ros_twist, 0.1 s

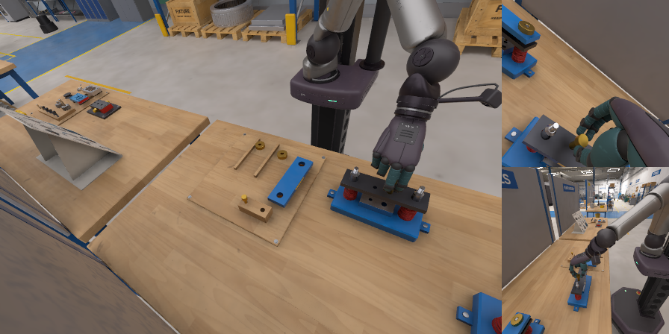R 510 360 131, 3 1 -100, 100 3 3, 13, tips 15 33 124, 23 61 125, 6 61 125, -10 42 57, -22 41 52. Base. Camera 905 339 575, -48 -48 -73, -56 81 -17

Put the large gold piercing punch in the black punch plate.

twist: {linear: {x: 0.000, y: -0.003, z: -0.052}, angular: {x: 0.00, y: 0.00, z: 0.00}}
gripper: {position: 0.000}
thumb: {thumb_x: 0.000, thumb_y: 0.000, thumb_z: 0.000}
index: {index_x: 0.000, index_y: 0.000, index_z: 0.000}
middle: {middle_x: 0.000, middle_y: 0.000, middle_z: 0.000}
ring: {ring_x: 0.000, ring_y: 0.000, ring_z: 0.000}
little: {little_x: 0.000, little_y: 0.000, little_z: 0.000}
cmd_vel: {linear: {x: 0.000, y: 0.000}, angular: {z: 0.00}}
